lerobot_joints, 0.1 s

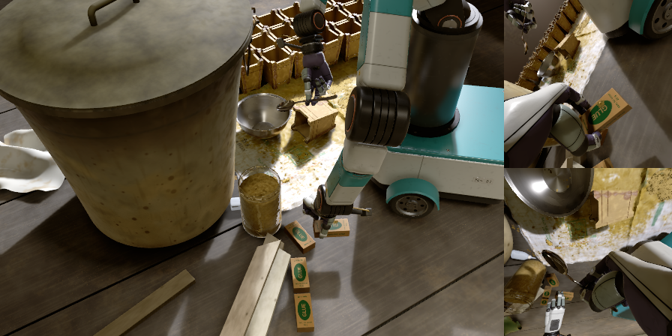R joints 64 41 -104 106 65 -28 158, 317 23 244, -6 97 -25, -32 -26 -91, 0, tips 15 41 121, 24 54 121, 6 55 122, -8 29 64, -17 31 56. L joints 22 60 -73 77 8 12 -2, 237 342 86, 10 15 -98, -26 96 12, 36, tips 15 -19 122, 24 -71 123, 6 -71 122, -8 -28 65, -16 -31 57. Torso joints 6. Camera 182 1194 1204, 18 -66 -72, -98 -22 -4
{"right_j1.pos": 64.3, "right_j2.pos": 41.4, "right_j3.pos": -104.3, "right_j4.pos": 105.9, "right_j5.pos": 65.4, "right_j6.pos": -27.8, "right_j7.pos": 158.1, "right_grip.pos": 0, "right_thumb_x.pos": 15.4, "right_thumb_y.pos": 41.3, "right_thumb_z.pos": 121.0, "right_index_x.pos": 24.0, "right_index_y.pos": 53.5, "right_index_z.pos": 120.8, "right_middle_x.pos": 6.3, "right_middle_y.pos": 55.1, "right_middle_z.pos": 122.4, "right_ring_x.pos": -7.9, "right_ring_y.pos": 29.0, "right_ring_z.pos": 64.0, "right_little_x.pos": -17.2, "right_little_y.pos": 30.9, "right_little_z.pos": 56.3, "left_j1.pos": 22.1, "left_j2.pos": 59.8, "left_j3.pos": -72.7, "left_j4.pos": 77.4, "left_j5.pos": 7.7, "left_j6.pos": 11.6, "left_j7.pos": -2.2, "left_grip.pos": 39, "left_thumb_x.pos": 15.1, "left_thumb_y.pos": -19.4, "left_thumb_z.pos": 121.5, "left_index_x.pos": 23.7, "left_index_y.pos": -70.7, "left_index_z.pos": 123.1, "left_middle_x.pos": 6.5, "left_middle_y.pos": -71.1, "left_middle_z.pos": 122.5, "left_ring_x.pos": -7.7, "left_ring_y.pos": -28.2, "left_ring_z.pos": 64.9, "left_little_x.pos": -16.3, "left_little_y.pos": -30.9, "left_little_z.pos": 56.7, "t1.pos": 6.0}

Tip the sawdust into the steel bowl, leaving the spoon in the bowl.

{"right_j1.pos": 62.7, "right_j2.pos": 45.9, "right_j3.pos": -103.8, "right_j4.pos": 107.5, "right_j5.pos": 60.9, "right_j6.pos": -25.6, "right_j7.pos": 157.3, "right_grip.pos": 0, "right_thumb_x.pos": 17.3, "right_thumb_y.pos": 51.9, "right_thumb_z.pos": 116.9, "right_index_x.pos": 22.6, "right_index_y.pos": 48.0, "right_index_z.pos": 119.7, "right_middle_x.pos": 5.5, "right_middle_y.pos": 51.0, "right_middle_z.pos": 120.4, "right_ring_x.pos": -8.2, "right_ring_y.pos": 29.2, "right_ring_z.pos": 63.1, "right_little_x.pos": -17.0, "right_little_y.pos": 31.0, "right_little_z.pos": 57.4, "left_j1.pos": 21.7, "left_j2.pos": 58.8, "left_j3.pos": -70.7, "left_j4.pos": 79.1, "left_j5.pos": -0.6, "left_j6.pos": 8.4, "left_j7.pos": 5.3, "left_grip.pos": 24, "left_thumb_x.pos": 16.4, "left_thumb_y.pos": -29.9, "left_thumb_z.pos": 119.5, "left_index_x.pos": 22.8, "left_index_y.pos": -62.7, "left_index_z.pos": 121.9, "left_middle_x.pos": 6.3, "left_middle_y.pos": -66.8, "left_middle_z.pos": 121.4, "left_ring_x.pos": -7.9, "left_ring_y.pos": -28.3, "left_ring_z.pos": 63.2, "left_little_x.pos": -15.7, "left_little_y.pos": -31.0, "left_little_z.pos": 57.5, "t1.pos": 5.1}
